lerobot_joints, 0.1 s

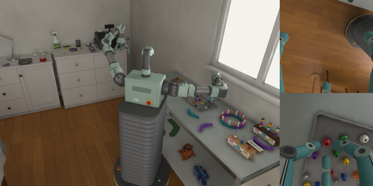R joints 79 71 -81 86 -128 107 38, 463 -517 54, 0 0 -100, -52 85 0, 27, tips 0 -22 147, 19 10 147, -19 11 147. L joints 141 42 -127 62 -111 138 -130, 498 414 398, 0 0 -100, 0 -100 0, 142, tips 0 82 147, 71 -41 147, -71 -41 147. Torso joints 321. Base. Camera -1323 -427 1044, 82 29 -49, 34 -94 2
{"right_j1.pos": 79.1, "right_j2.pos": 71.4, "right_j3.pos": -80.9, "right_j4.pos": 85.5, "right_j5.pos": -127.8, "right_j6.pos": 107.3, "right_j7.pos": 38.4, "right_grip.pos": 19, "right_thumb_x.pos": 0.0, "right_thumb_y.pos": -21.5, "right_thumb_z.pos": 146.6, "right_index_x.pos": 18.7, "right_index_y.pos": 10.4, "right_index_z.pos": 146.6, "right_middle_x.pos": -18.8, "right_middle_y.pos": 10.6, "right_middle_z.pos": 146.8, "left_j1.pos": 141.2, "left_j2.pos": 42.3, "left_j3.pos": -127.1, "left_j4.pos": 61.8, "left_j5.pos": -111.4, "left_j6.pos": 137.8, "left_j7.pos": -130.2, "left_grip.pos": 100, "left_thumb_x.pos": 0.0, "left_thumb_y.pos": 82.0, "left_thumb_z.pos": 146.6, "left_index_x.pos": 71.1, "left_index_y.pos": -41.0, "left_index_z.pos": 146.5, "left_middle_x.pos": -71.1, "left_middle_y.pos": -41.0, "left_middle_z.pos": 146.5, "t1.pos": 320.8, "forward.pos": 0.0, "left.pos": 0.0, "turn_left.pos": 0.0}

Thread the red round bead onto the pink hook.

{"right_j1.pos": 77.8, "right_j2.pos": 71.3, "right_j3.pos": -80.7, "right_j4.pos": 85.5, "right_j5.pos": -127.4, "right_j6.pos": 105.8, "right_j7.pos": 39.2, "right_grip.pos": 19, "right_thumb_x.pos": 0.0, "right_thumb_y.pos": -21.0, "right_thumb_z.pos": 146.7, "right_index_x.pos": 18.9, "right_index_y.pos": 10.4, "right_index_z.pos": 146.5, "right_middle_x.pos": -18.6, "right_middle_y.pos": 10.5, "right_middle_z.pos": 147.0, "left_j1.pos": 141.2, "left_j2.pos": 42.3, "left_j3.pos": -127.1, "left_j4.pos": 61.8, "left_j5.pos": -111.4, "left_j6.pos": 137.8, "left_j7.pos": -130.2, "left_grip.pos": 100, "left_thumb_x.pos": 0.0, "left_thumb_y.pos": 82.0, "left_thumb_z.pos": 146.6, "left_index_x.pos": 71.1, "left_index_y.pos": -41.0, "left_index_z.pos": 146.5, "left_middle_x.pos": -71.1, "left_middle_y.pos": -41.0, "left_middle_z.pos": 146.5, "t1.pos": 320.8, "forward.pos": -0.1, "left.pos": 0.0, "turn_left.pos": 0.0}
